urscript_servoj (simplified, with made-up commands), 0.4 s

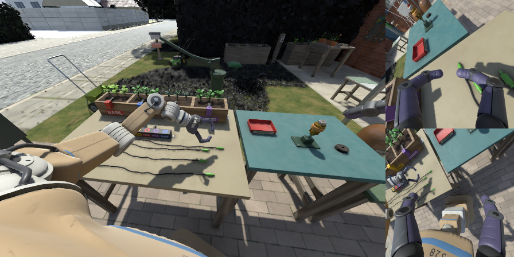R joints 146 37 -88 112 -84 35 -83, 359 -179 1218, 37 24 -90, -13 -94 -31, 126, tips 0 -74 146, 0 74 147. L joints 48 29 -23 69 -73 -6 87, 543 170 909, 37 -75 -55, -87 -7 -49, 24, tips 0 21 130, 0 -20 130. Torso joints 484. Base. Head 29 42. Camera 96 40 1360, 65 35 -67, 48 -88 0
right: servoj([2.5511, 0.6374, -1.5396, 1.9631, -1.4621, 0.6030, -1.4565])
right: rq_move(0)
right: set_thumb([0.000, -0.074, 0.146])
right: set_index([0.000, 0.074, 0.147])
left: servoj([0.8410, 0.5105, -0.3929, 1.2030, -1.2730, -0.1044, 1.5124])
left: rq_move(207)
left: set_thumb([0.000, 0.021, 0.130])
left: set_index([0.000, -0.020, 0.130])
set_torso([0.484])
set_base([0.000, 0.000, 0.0000])
set_head([0.4977, 0.7328])

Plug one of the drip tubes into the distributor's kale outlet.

left: servoj([0.8787, 0.4440, -0.3978, 0.9715, -1.2851, -0.0822, 1.8394])
left: rq_move(206)
set_base([0.000, 0.000, -0.0001])
